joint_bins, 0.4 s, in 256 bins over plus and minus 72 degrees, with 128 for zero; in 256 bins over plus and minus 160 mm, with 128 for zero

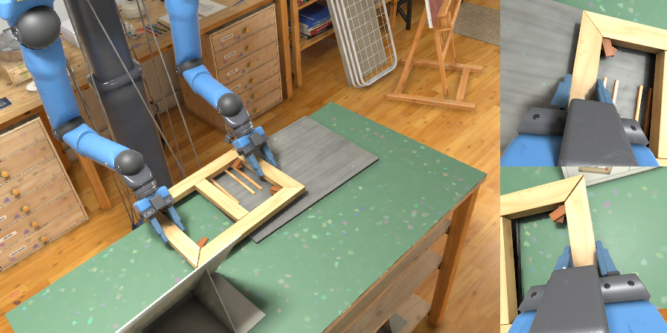R joints -9 -20 118 -5 -61 7, 447 -171 47, 62 3 -79, 5 -100 0, 45. L joints -10 -22 120 -9 -61 15, 430 183 47, 62 3 -79, 5 -100 0, 45. Torso joints 722. Base. Camera 1342 -467 1028, -64 41 -65, 62 78 -11

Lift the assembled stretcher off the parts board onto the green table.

128 128 128 128 128 128 94 128 128 128 128 128 128 94 128 128 114 128
